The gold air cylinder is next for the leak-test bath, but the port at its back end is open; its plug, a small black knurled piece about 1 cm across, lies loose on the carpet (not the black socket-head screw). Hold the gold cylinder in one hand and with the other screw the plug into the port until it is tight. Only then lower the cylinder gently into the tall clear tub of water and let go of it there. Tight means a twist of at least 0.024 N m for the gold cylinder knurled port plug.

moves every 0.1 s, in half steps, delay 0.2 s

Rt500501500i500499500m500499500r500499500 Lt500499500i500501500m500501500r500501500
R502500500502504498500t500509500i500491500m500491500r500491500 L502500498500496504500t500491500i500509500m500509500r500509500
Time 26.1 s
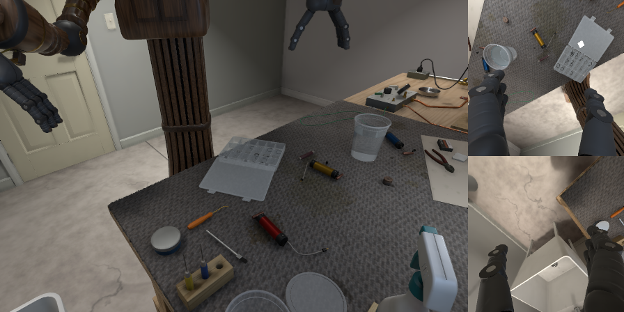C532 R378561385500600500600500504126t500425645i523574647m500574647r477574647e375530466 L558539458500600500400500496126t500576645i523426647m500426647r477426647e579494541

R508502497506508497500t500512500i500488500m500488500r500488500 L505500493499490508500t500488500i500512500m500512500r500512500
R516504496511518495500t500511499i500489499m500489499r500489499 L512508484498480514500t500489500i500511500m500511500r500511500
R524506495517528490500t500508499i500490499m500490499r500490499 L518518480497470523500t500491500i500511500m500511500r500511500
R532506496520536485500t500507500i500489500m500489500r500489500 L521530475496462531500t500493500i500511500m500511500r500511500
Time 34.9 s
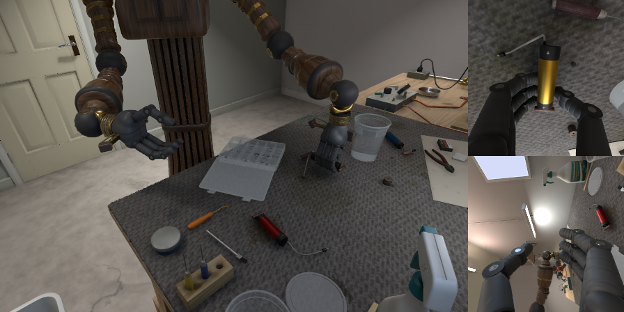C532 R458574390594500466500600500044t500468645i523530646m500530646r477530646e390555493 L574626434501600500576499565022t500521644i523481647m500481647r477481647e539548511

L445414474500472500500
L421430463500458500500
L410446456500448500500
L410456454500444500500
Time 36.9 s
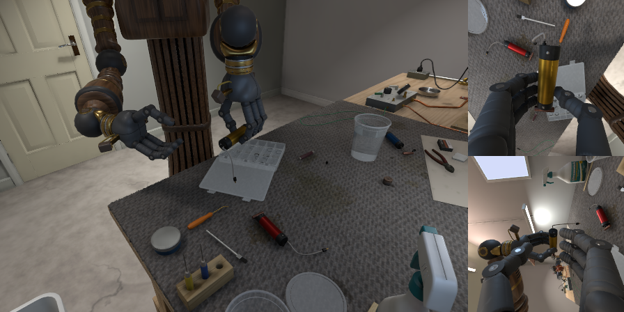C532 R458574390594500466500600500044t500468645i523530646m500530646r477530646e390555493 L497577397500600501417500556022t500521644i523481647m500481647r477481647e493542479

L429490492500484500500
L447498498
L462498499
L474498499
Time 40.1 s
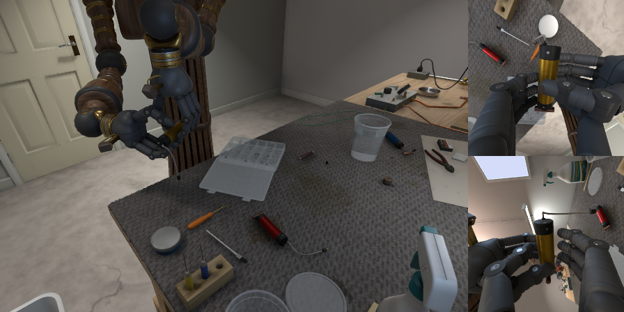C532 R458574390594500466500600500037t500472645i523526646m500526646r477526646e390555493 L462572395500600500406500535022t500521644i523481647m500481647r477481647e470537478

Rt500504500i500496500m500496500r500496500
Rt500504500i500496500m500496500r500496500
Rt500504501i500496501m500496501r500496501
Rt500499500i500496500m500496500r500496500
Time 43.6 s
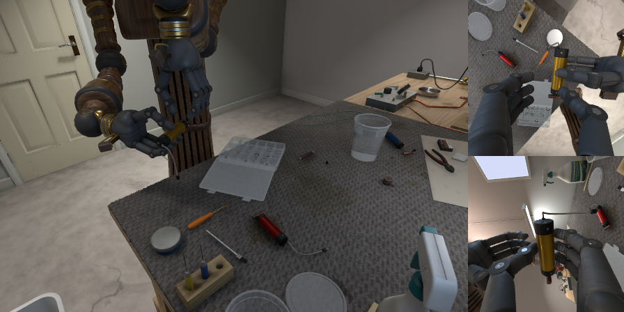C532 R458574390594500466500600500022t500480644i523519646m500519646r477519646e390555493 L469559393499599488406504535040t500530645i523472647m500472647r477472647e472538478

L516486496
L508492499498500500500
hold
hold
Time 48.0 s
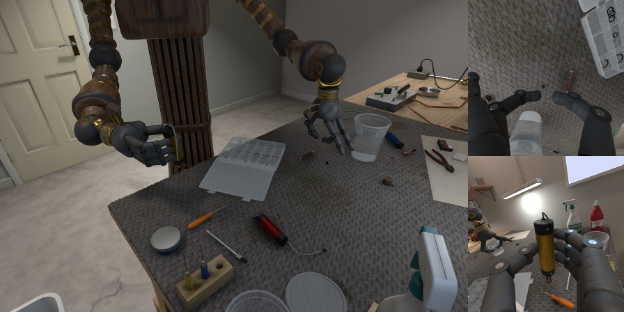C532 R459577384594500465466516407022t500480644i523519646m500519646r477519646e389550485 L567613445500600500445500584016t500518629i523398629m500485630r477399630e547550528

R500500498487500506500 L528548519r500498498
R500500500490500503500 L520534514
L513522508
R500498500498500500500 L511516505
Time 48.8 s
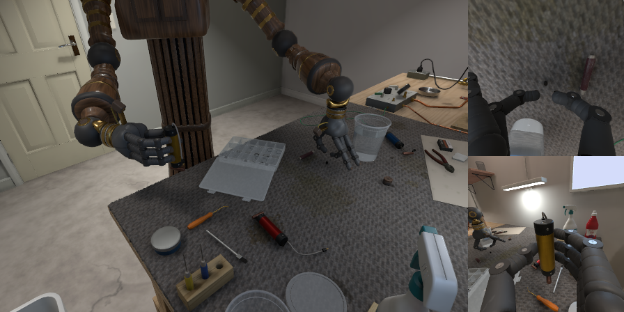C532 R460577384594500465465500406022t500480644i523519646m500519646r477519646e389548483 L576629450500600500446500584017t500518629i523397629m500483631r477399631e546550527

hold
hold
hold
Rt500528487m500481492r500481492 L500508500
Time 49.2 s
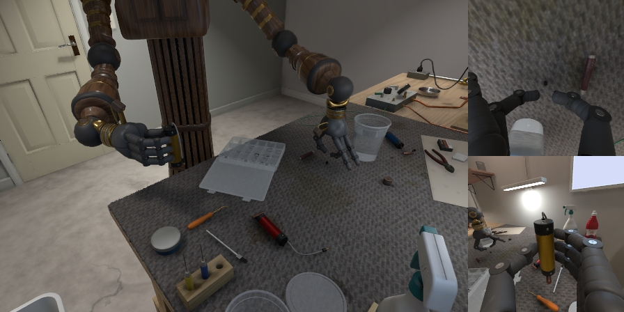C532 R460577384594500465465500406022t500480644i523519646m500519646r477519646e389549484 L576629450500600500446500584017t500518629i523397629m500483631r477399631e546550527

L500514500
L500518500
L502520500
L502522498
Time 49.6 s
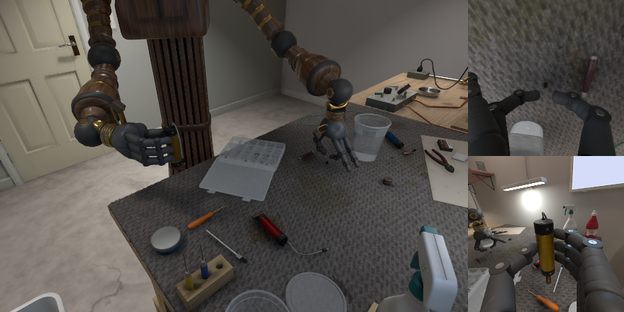C532 R460577384594500465465500406022t500479644i523519646m500519646r477519646e389549484 L576631450500600500446500584017t500518629i523397629m500483631r477399631e545551527

L500522500
L500520500
L500518500
L500512500
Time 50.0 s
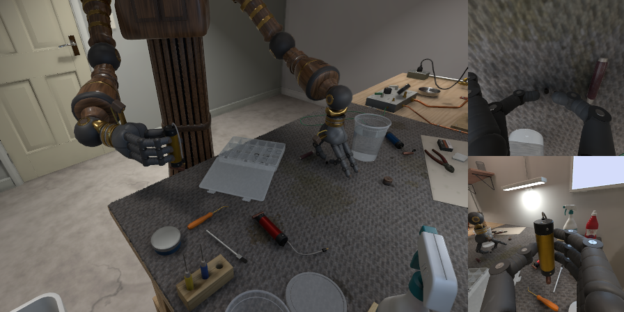C532 R459577384594500465465500406022t500479644i523519646m500519646r477519646e389549484 L576636450500600500446500584017t500518629i523397629m500483631r477399631e543551524

L500508500
L500506500
L500506502
hold
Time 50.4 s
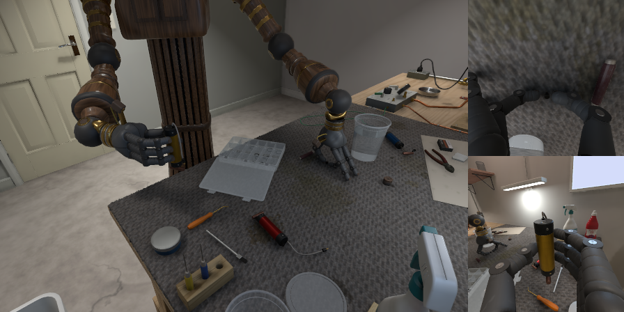C532 R459577384594500465465500406022t500479644i523519646m500519646r477519646e389549484 L577639450500600500446500584017t500518629i523397629m500483631r477399631e542552522

hold
hold
L500496502t500501500
L500488502
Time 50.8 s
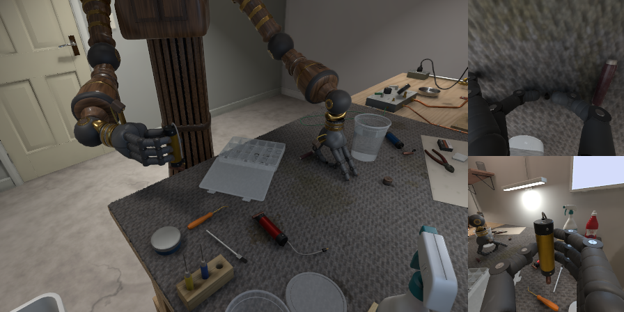C532 R459577384594500465465500406022t500479644i523519646m500519646r477519646e389549484 L577639449500600500446500584017t500518629i523397629m500483631r477399631e542552522

L498484500
L498486500
hold
hold
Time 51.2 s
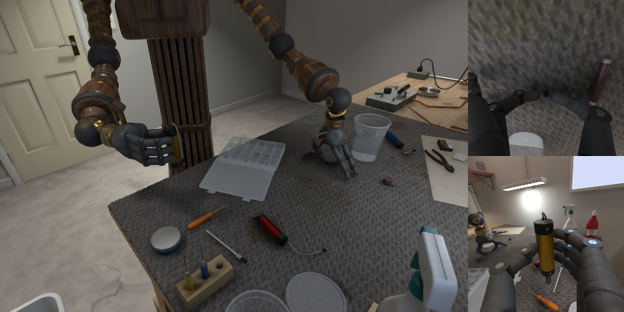C532 R460577384594500465465500406022t500479644i523519646m500519646r477519646e389549484 L576637450500600500446500584017t500519629i523397629m500483631r477399631e542552523

hold
L502500498
hold
hold
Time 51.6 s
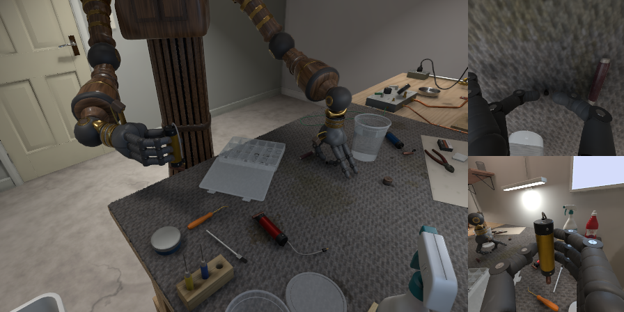C532 R460577384594500465465500406022t500479644i523519646m500519646r477519646e389549484 L576637450500600500446500584017t500519629i523397629m500483631r477399631e543552524

L498500500
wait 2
Lt500495500m500504500r500498498
Lm500505500
Lt500495500m500505500
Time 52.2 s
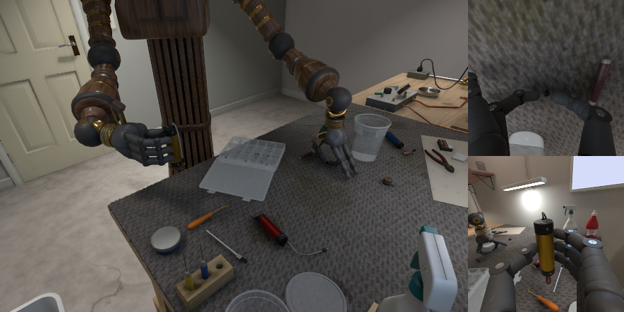C532 R459577384594500465465500406022t500479644i523519646m500519646r477519646e389549484 L576637449500600500446500584017t500519629i523397629m500483631r477399631e542552523

Lt500496500m500505500r500498498
Lt500497500m500505500
Lt500496500m500505500
Lt500496500m500505500
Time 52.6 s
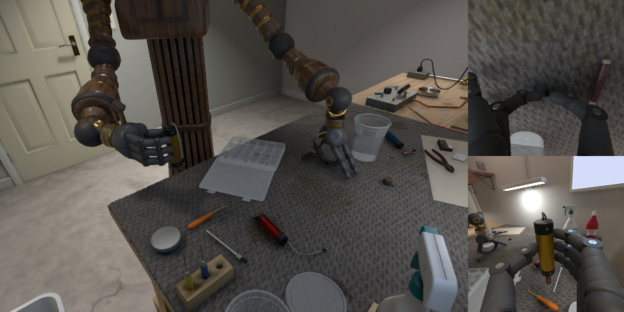C532 R459577384594500465465500406022t500479644i523519646m500519646r477519646e389549484 L576637449500600500446500584007t500514629i523397629m500489631r477400631e542552523

Lt500500499m500501499
Lt500498498i500502502m500505497r500499499
Lt500498497i500506505m500506496r500501501
Lt500496498m500506497r500502502
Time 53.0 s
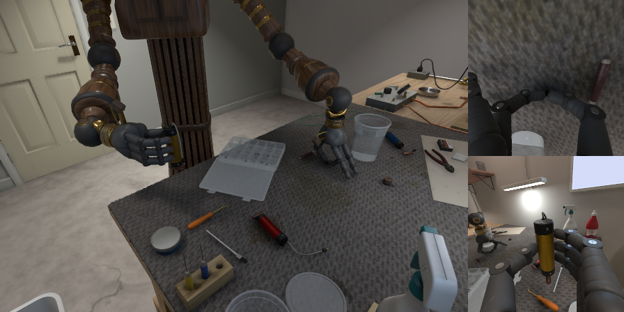C532 R459577384594500465465500406022t500479644i523519646m500519646r477519646e389549484 L576637449500600500446500584002t500512630i523397629m500491632r477400631e542552523

Lt500496498i500506505m500507497r500503502
Lt500495497i500506505m500507496r500504503
Li500506505m500508496r500504503
Lt500494497i500506504m500509495r500507505
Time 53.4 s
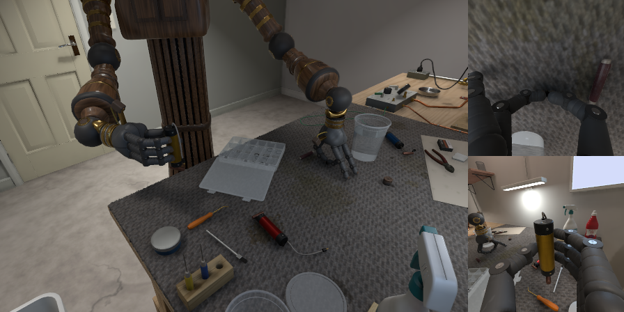C532 R459577384594500465465500406022t500479644i523519646m500519646r477519646e389549484 L576637449500600500446500584002t500512629i523403634m500492631r477402634e542552523

L500498500
L500494500t500493496m500510494r500506504
L500488500i500505503r500505503
L500484502i500507504r500505503
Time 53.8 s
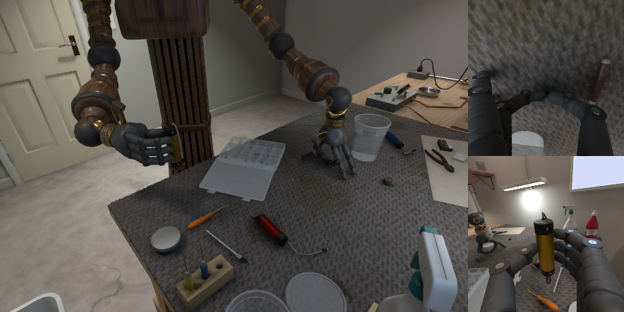C532 R459577384594500465465500406022t500479644i523519646m500519646r477519646e389549484 L576637449500600500446500584002t500512629i523410639m500492631r477409638e542552523

L500482502
L500480502i500505503r500504502
L500478502i500504502
L500480500
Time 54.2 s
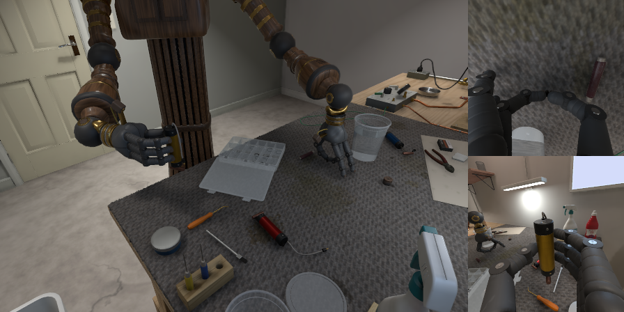C532 R459577384594500465465500406022t500479644i523519646m500519646r477519646e389549484 L576634449500600500446500584002t500512629i523416642m500492631r477414642e544551525

L500484500r500503501
L500490500
Li500502501r500503501
Lr500503501
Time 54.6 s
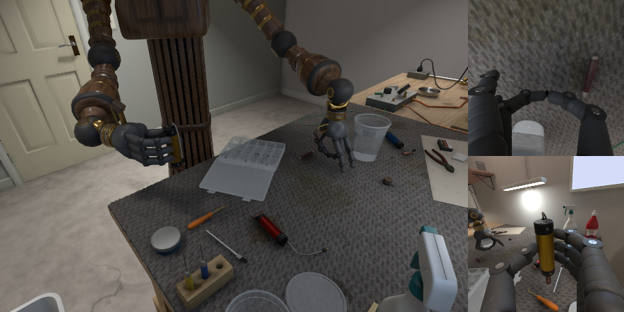C532 R460577384594500465465500406022t500479644i523519646m500519646r477519646e389549484 L576630449500600500446500584002t500512629i523420644m500492631r477418643e545550526

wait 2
L498492500
L498482500
L500472502
L500464502
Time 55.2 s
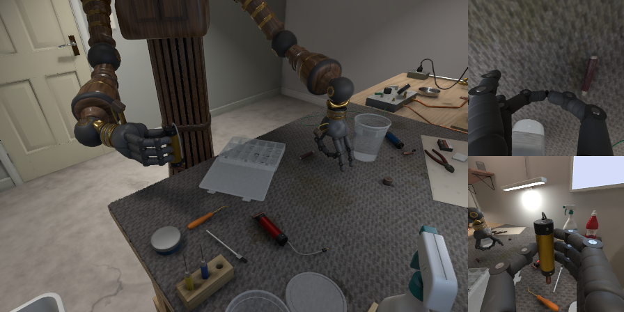C532 R460577384594500465465500406022t500479644i523519646m500519646r477519646e389549484 L576629449500600500446500584002t500512629i523421645m500492631r477422645e546550527

L496448498
L489434493
L470426483
L448422472
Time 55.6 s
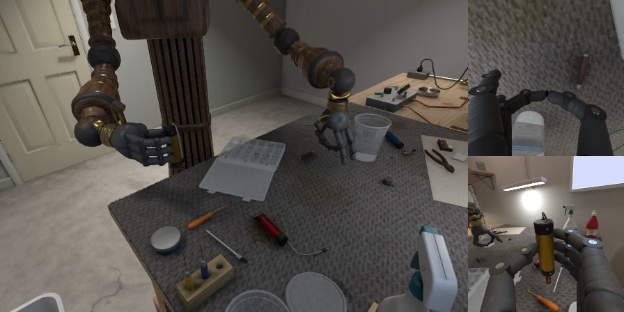C532 R460577384594500465465500406022t500479644i523519646m500519646r477519646e389549484 L576621449500600500446500584002t500512629i523421645m500492631r477422645e549548529

L427422460500502500500
L416428454
L411432450
L409432448
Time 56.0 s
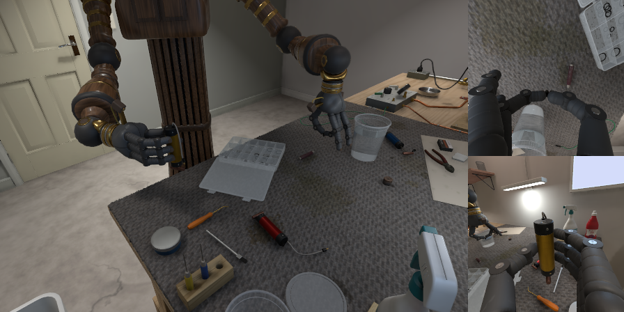C532 R460577384594500465465500406022t500479644i523519646m500519646r477519646e389549483 L566604443500600500447500585002t500512629i523421645m500492631r477422645e549548528

L409432450
L411434450498502500500
L412434452490502499500
L410434454480502498500
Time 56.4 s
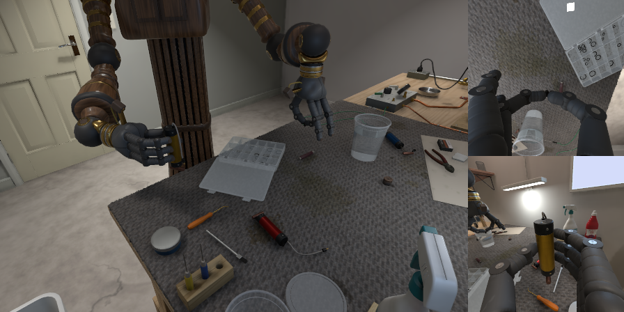C532 R460577384594500465465500406022t500479644i523519646m500519646r477519646e389549484 L546590432500600500447500585002t500512629i523421645m500492631r477422645e538552515

L410434454473502497500
L410432454471502497500
L410434454474500499500
L410436452476500499500
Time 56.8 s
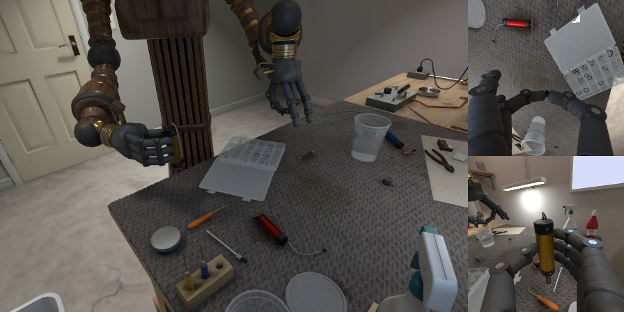C532 R460577384594500465465500406022t500479644i523519646m500519646r477519646e389549484 L526575421502599486448513585002t500512629i523421645m500492631r477422645e524555506

L407444449482502498500
L403452447488502499500
L399464446498500502500
L396474442506500501500
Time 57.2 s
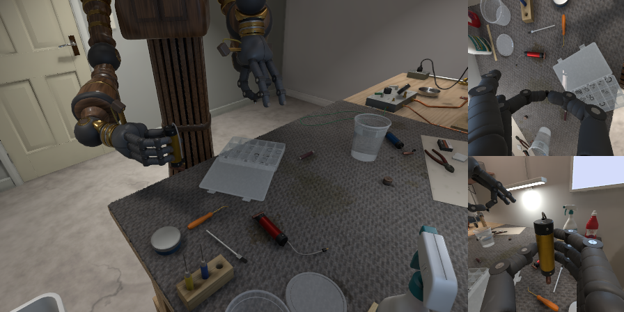C532 R460577384594500465465500406022t500479644i523519646m500519646r477519646e389549484 L506561410503595469449528582002t500512629i523421645m500492631r477422645e503557497

L394486440516502502500
L398496442523502503500
L415500450525500503500
L433500460526500501500
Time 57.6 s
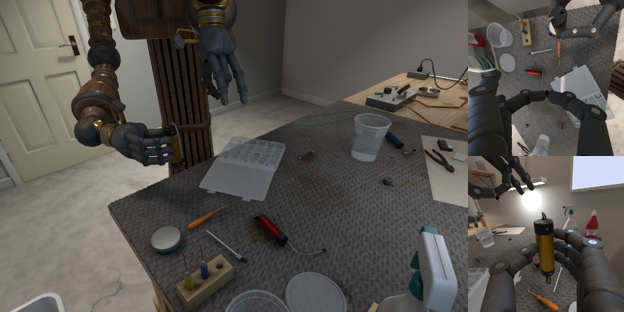C532 R459577384594500465465500406022t500479644i523519646m500519646r477519646e389549484 L484556398501596474449523583002t500512629i523421645m500492631r477422645e481547484

L444500467526500501500
L452504472520500500500
L459508477514500500500
Ri500481493 L468510484
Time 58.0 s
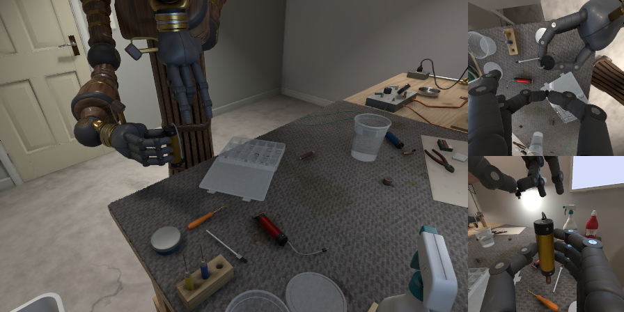C532 R459577384594500465465500406022t500479644i523519646m500519646r477519646e389549484 L467556388501600494449506586002t500512629i523421645m500492631r477422645e474529471

L478510488500500500500
L485510494
L492506499
hold
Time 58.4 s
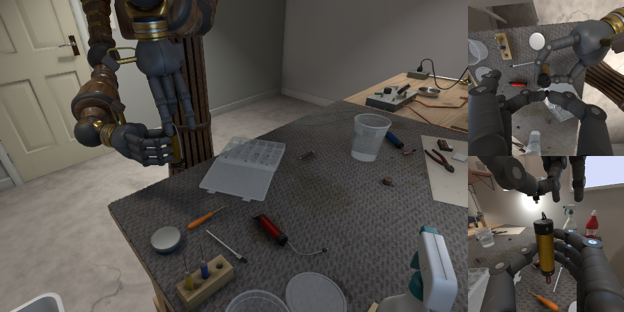C532 R459577384594500465465500406022t500479644i523519646m500519646r477519646e389549484 L460558384501600501449500586002t500512629i523421645m500492631r477422645e471519466

L500500500
hold
hold
L500504500
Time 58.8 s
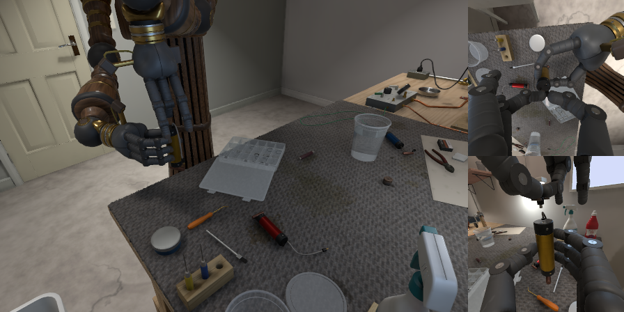C532 R459577384594500465465500406022t500479644i523519646m500519646r477519646e389549484 L459559384501600500449500586002t500512629i523421645m500492631r477422645e471519466

L498508500
L500508500
L502508500
L500506502
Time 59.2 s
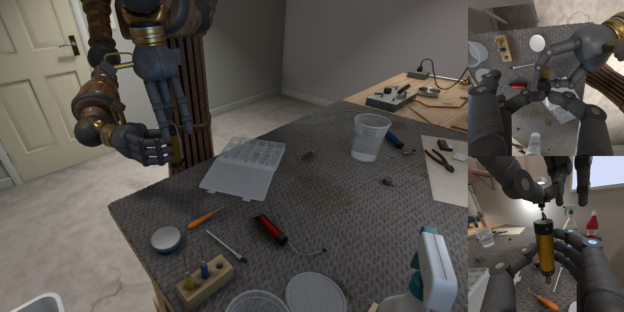C532 R459577384594500465465500406022t500479644i523519646m500519646r477519646e389549484 L459560383501600500449500586002t500512629i523421645m500492631r477422645e471519466

L498504504
L498502502
L498502500
L500502500
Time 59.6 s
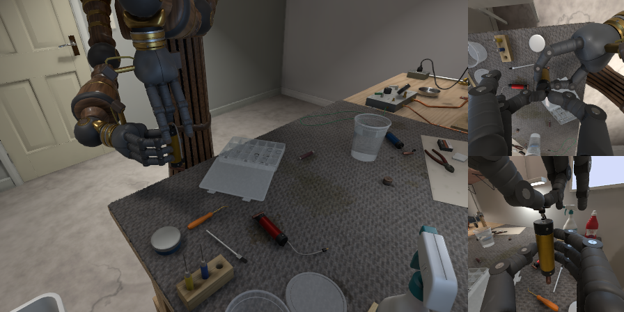C532 R459577384594500465465500406022t500479644i523519646m500519646r477519646e389549484 L459562383501600500449500586002t500512629i523421645m500492631r477422645e471520467

L500504500
hold
L500502502
hold
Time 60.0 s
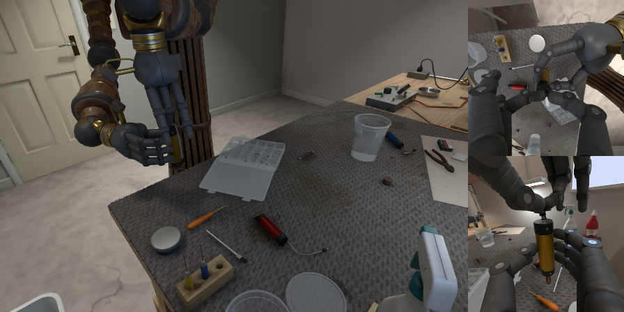C532 R459577384594500465465500406022t500479644i523519646m500519646r477519646e389549484 L459563383501600500449500586002t500512629i523421645m500492631r477422645e471520467

hold
L500498500
hold
hold
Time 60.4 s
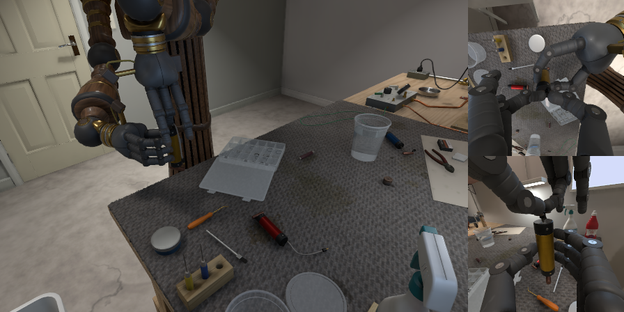C532 R459577384594500465465500406022t500479644i523519646m500519646r477519646e389549484 L459563383501600500449500586002t500512629i523421645m500492631r477422645e471520467

L502500500
hold
L502500502
L500500504
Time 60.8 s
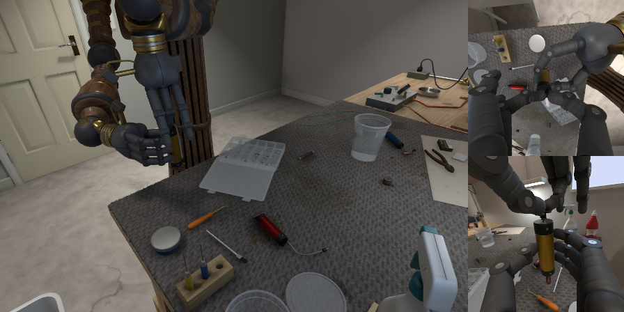C532 R459577384594500465465500406022t500479644i523519646m500519646r477519646e389549484 L459563383501600500449500586002t500512629i523421645m500492631r477422645e471520467

L498500502
L498500500
hold
L500500500
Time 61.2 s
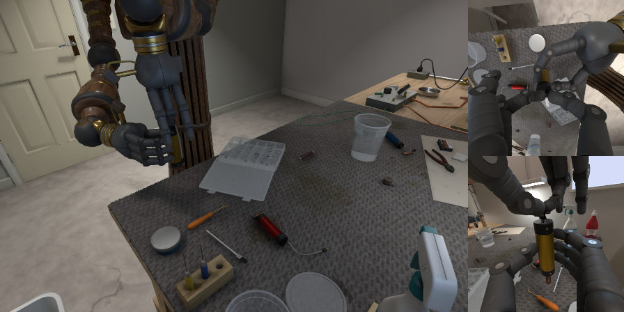C532 R459577384594500465465500406022t500479644i523519646m500519646r477519646e389549484 L459563383501600500449500586002t500512629i523421645m500492631r477422645e471520467

hold
L500500502
hold
hold
L500500502
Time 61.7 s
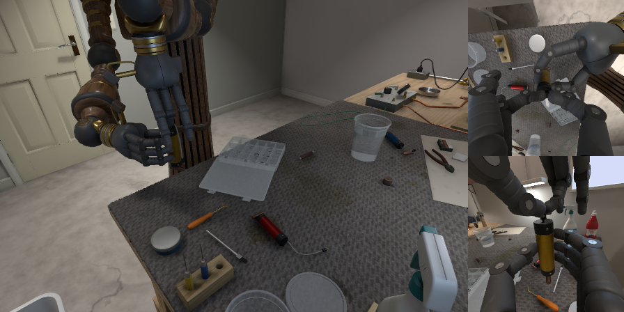C532 R459577384594500465465500406022t500479644i523519646m500519646r477519646e389549484 L459564383501600500449500586002t500512629i523421645m500492631r477422645e471520467

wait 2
L498500500
hold
L500500500
hold
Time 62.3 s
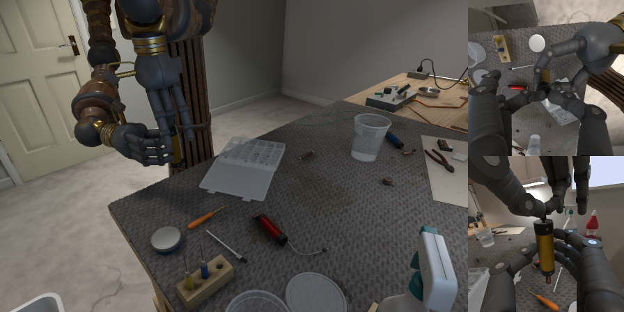C532 R459577384594500465465500406022t500479644i523519646m500519646r477519646e389549484 L459564383501600500449500586002t500512629i523421645m500492631r477422645e471520467

L502500500
hold
L500502502
hold
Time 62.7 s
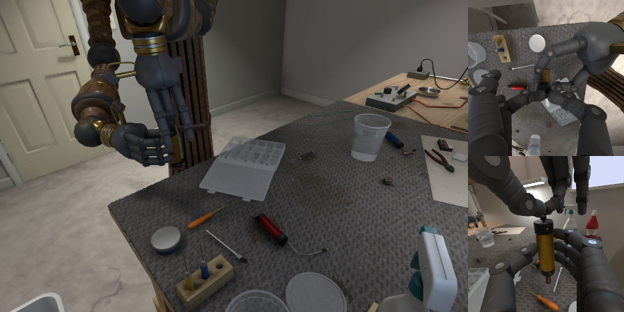C532 R459577384594500465465500406022t500479644i523519646m500519646r477519646e389549483 L459564383501600500449500586002t500512629i523421645m500492631r477422645e471520467

hold
hold
Rt500528488i500481492r500482493
L500496502
L498496502
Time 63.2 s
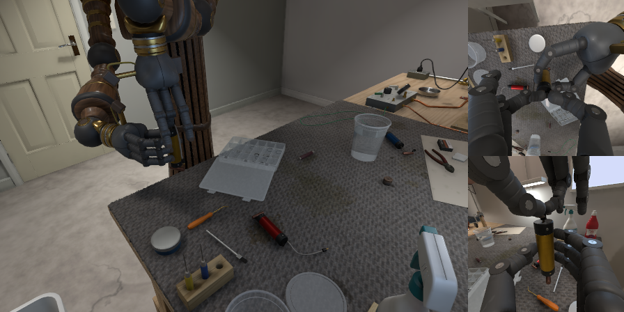C532 R459578384594500465465500406022t500479644i523519646m500519646r477519646e389549483 L459564383501600500449500586002t500512629i523421645m500492631r477422645e471520467

L498496502
hold
L498498502
Rt500530486m500483493r500483493
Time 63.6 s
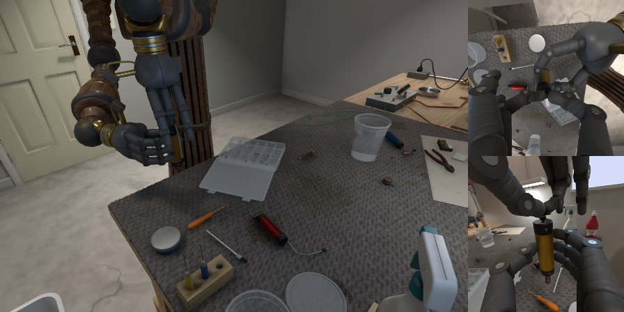C532 R460577384594500465465500406022t500479644i523518645m500518645r477518646e389549483 L459563383501600500449500586002t500512629i523421645m500492631r477422645e471520467

hold
hold
hold
hold
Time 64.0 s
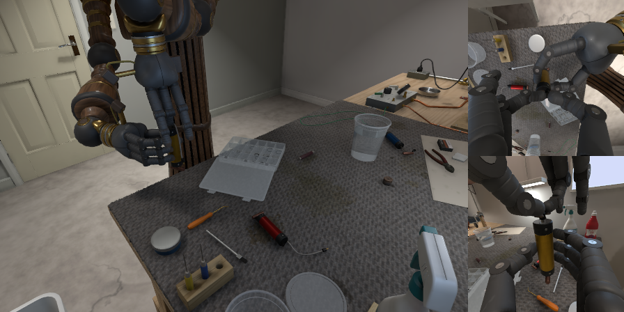C532 R459577384594500465465500406022t500478645i523518645m500518645r477518646e389549484 L459563384501600500449500586002t500512629i523421645m500492631r477422645e471520467

L502500502
hold
hold
hold
L500500502
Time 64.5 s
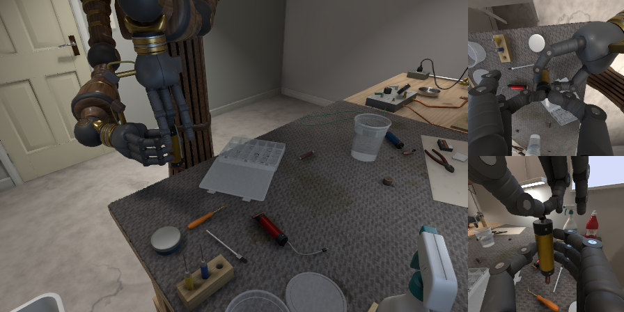C532 R459577384594500465465500406022t500478645i523518645m500518645r477518646e389549484 L459564384501600500449500586002t500512629i523421645m500492631r477422645e471520467

hold
L500502502
hold
L500502500
L500502500
